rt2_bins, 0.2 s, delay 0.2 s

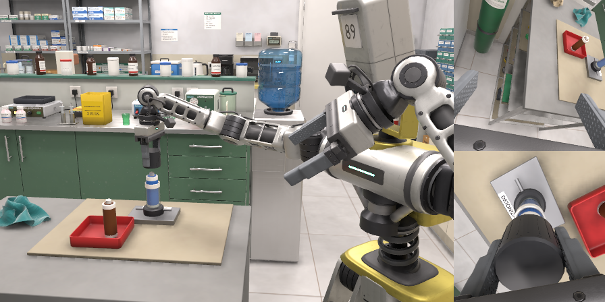R 377 -631 211, 0 0 -100, 74 67 0, 56. L 384 111 416, 49 -63 -60, -61 -74 28, 110. Base. Camera 796 627 603, -47 -84 -27, -88 48 0

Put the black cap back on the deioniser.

0 128 128 128 128 128 128 148 128 128 128 128 128 128 0 128 128 128
